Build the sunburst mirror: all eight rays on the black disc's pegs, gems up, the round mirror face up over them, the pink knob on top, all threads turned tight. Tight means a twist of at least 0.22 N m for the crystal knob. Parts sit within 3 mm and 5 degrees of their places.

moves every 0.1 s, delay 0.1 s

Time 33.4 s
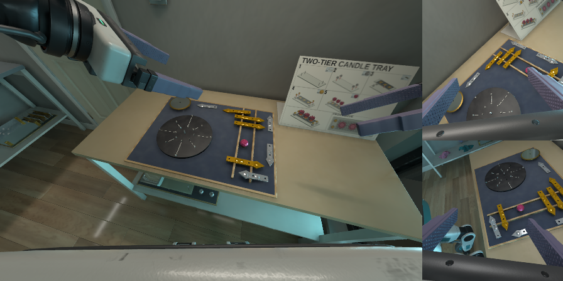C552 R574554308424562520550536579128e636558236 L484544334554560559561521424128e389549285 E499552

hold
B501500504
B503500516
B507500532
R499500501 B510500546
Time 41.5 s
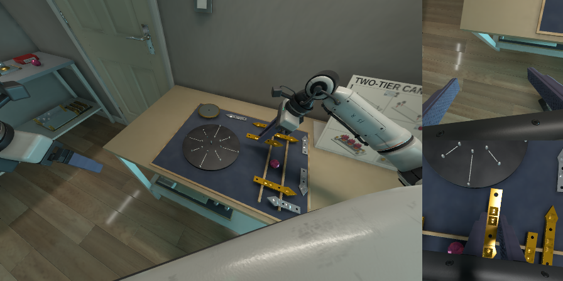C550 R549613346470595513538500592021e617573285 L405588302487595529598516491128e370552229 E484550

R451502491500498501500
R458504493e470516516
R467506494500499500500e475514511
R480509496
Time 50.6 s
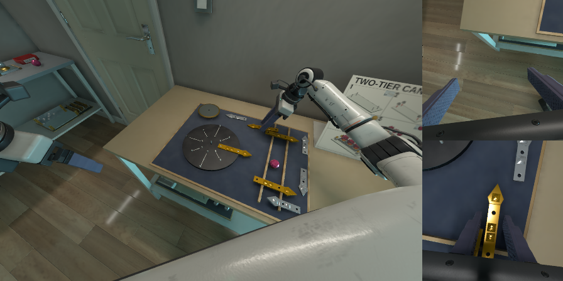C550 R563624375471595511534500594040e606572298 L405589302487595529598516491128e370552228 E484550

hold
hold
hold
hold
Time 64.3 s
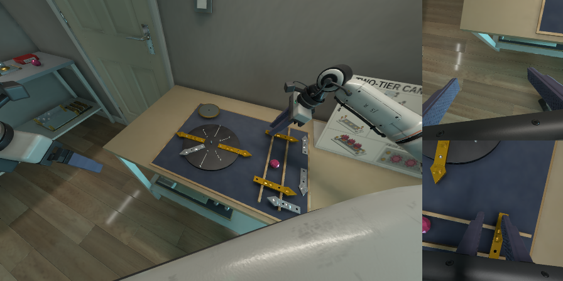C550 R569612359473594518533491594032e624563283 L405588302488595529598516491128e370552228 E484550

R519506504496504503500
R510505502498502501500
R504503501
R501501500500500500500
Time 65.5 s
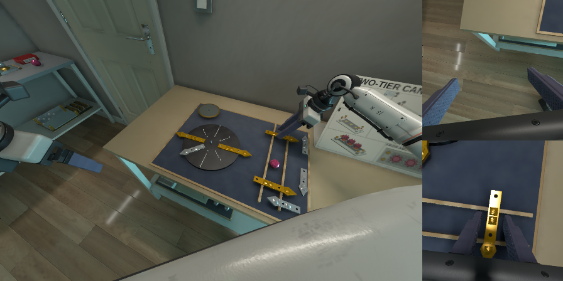C550 R578620361468594514541500591040e624564281 L405588302487595529598516491128e370552229 E484550

hold
R500501500
hold
hold
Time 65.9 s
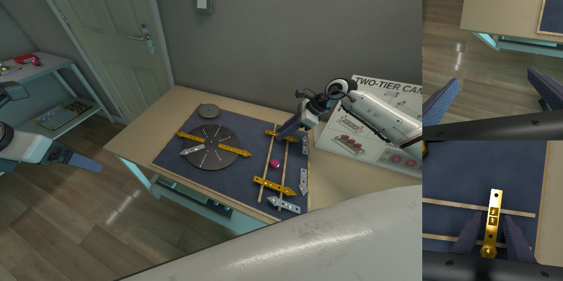C550 R578623361468594514541500591039e624564281 L405588302487595529598516491128e370552229 E484550

hold
R500499500
R497491499500501500500
R492482496500504500500
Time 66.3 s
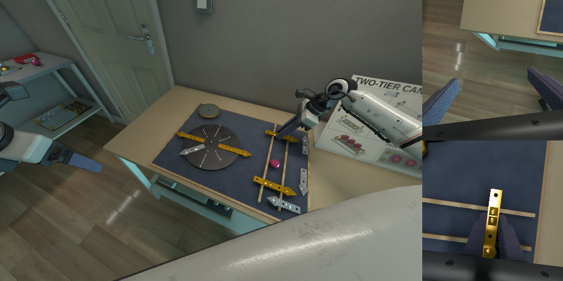C550 R578623361468594514541500591021e624564281 L405588302487595529598516491128e370552228 E484550

R477480491500512500500
R462483486500519500500
R455488482500523500500e495509502
R452492481500524501500e488517508
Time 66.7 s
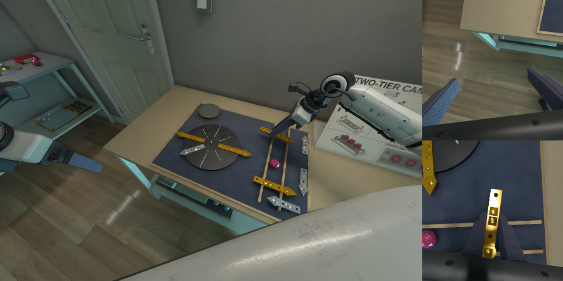C550 R569616358472594520556499583021e625562280 L405588302487595529598516491128e370552229 E484550

R451496481499525501500
R451497482499525501500
R451497482500525501500
R452498481500525501500
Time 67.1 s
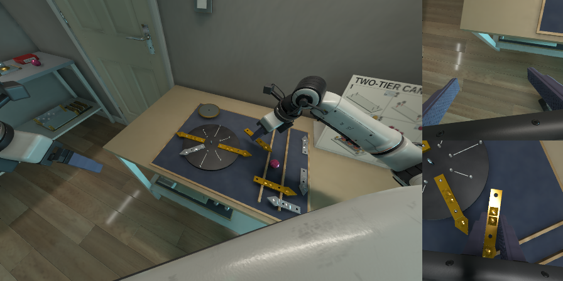C550 R544613348482594530585500553021e617572286 L405588302487595529598516491128e370552229 E484550

R452499481499525500500e451519532
R451499482499526500500e449506536
R451500482500526501500e447497535
R452501481500525501500e444494531
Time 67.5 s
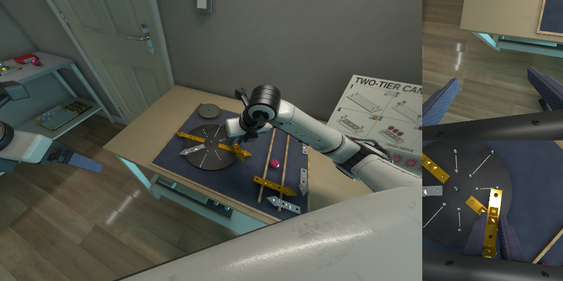C550 R522612340495594534599500516021e596580300 L405588302487595529598516491128e370552229 E484550

R452502481499524501500e442489528
R453503482499524501500e443480526
R459505484500522500500e450478520
R468506487500517501500e459483511
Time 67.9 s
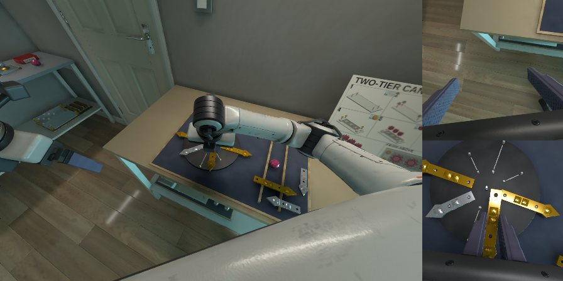C550 R502613332508594534598500479021e571574313 L405588302487595529598516491128e370552229 E484550

R479509491499511501500e476491504
R489510495499506501500e488497501
R496506498e496500500
R499502499
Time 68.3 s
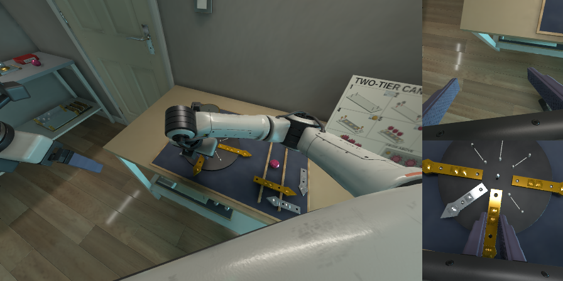C550 R493617329513594532594500465021e558570316 L405589302487595529598516491128e370552229 E484550

hold
hold
R500505501500501500500e500498501
R500510501e501497501
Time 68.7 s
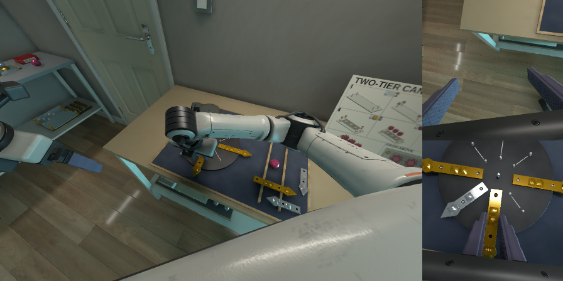C550 R493617328512594532594500465021e558570316 L405588302487595529598516491128e370552229 E484550

R500511501e502497501
R500509501e502496502
R500507500e502496502
R500506500e501495502
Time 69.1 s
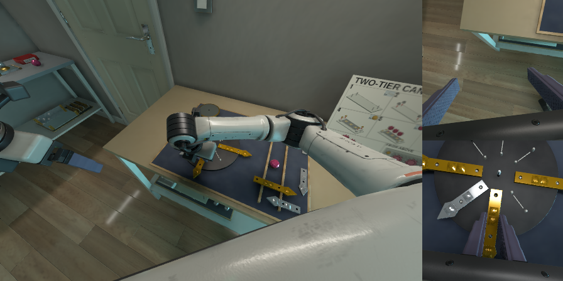C550 R493622329513594532593500464021e559568317 L405588302487595529598516491128e370552228 E484550

R500504500e501494502
R500502500e500494502
R500502500e500498501
R500501500e500499501
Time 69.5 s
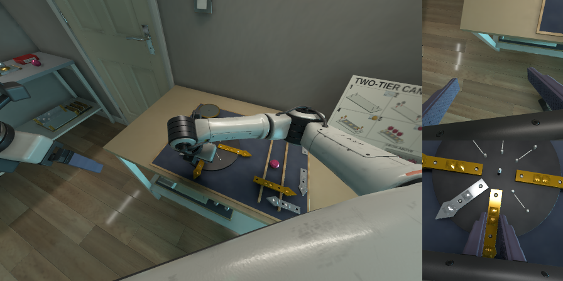C550 R493624329513594532593500464021e559566318 L405589302487595529598516491128e370552228 E484550

hold
hold
R500500500501500500514 L500500500500500500460
L500499500500500500460
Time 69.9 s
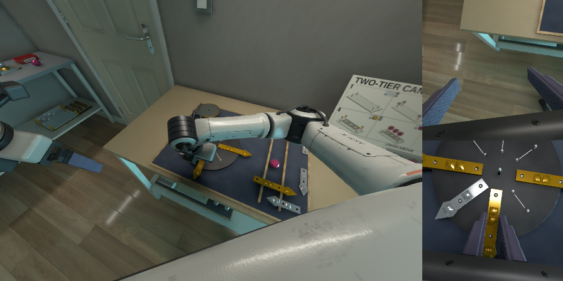C550 R493624329512594532593500464021e559566318 L405588302487595529598516491128e370552229 E484550

R500500500500500500500 L500499500500500500460
hold
hold
L500500500500500500460
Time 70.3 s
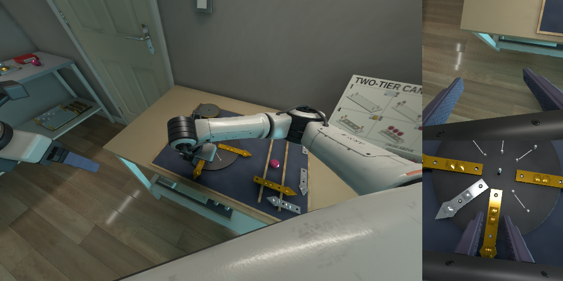C550 R493624329512594533593500464035e559566318 L405588302487595529598516491112e370552229 E484550

L500500500500500500460
L500500500500500500468
hold
hold
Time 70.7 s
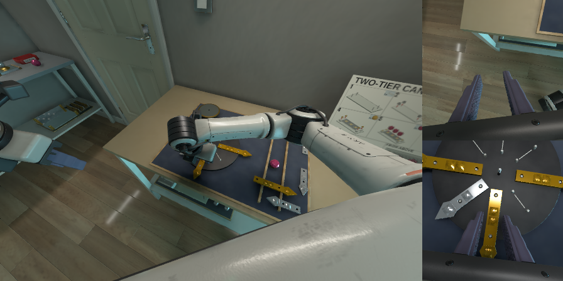C550 R493624329512594533593500464035e559566318 L405588302487595529598516491040e370552229 E484550

R500498500
R503489501500498500500e505489504
R509480502499495501500e514475508
R522473505498487502500e536463509
R534470509497480502500e556465503
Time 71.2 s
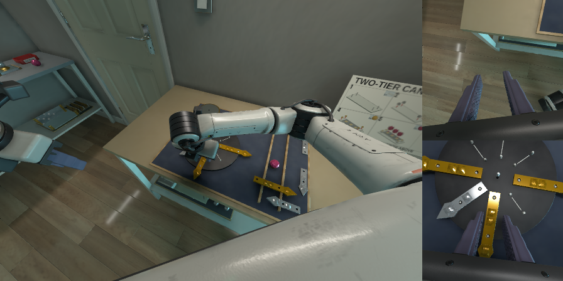C550 R494620329511594533594501466035e562561320 L405588302487595529598516491040e370552229 E484550

R542470511497476501500
R545471512498474500500
R546473513499473498500
R547474513500473496500
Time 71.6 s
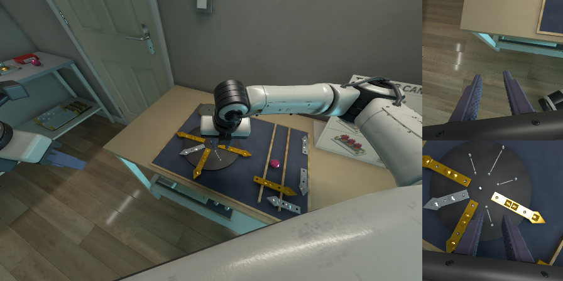C550 R513606334497595531600502502035e589548317 L405588302488595529598516491040e370552229 E484550

R547474513501474494500
R546476512502475492500
R541479511502477492500
R534483510502481492500
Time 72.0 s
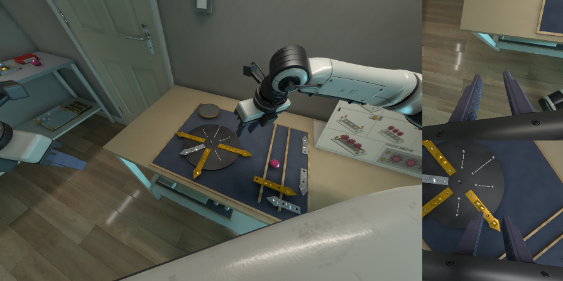C550 R531595339492595530593496537035e611541304 L405588302488595529598516491040e370552229 E484550

R524488508501487493500
R515492505501492495500
R508496502501496497500
hold
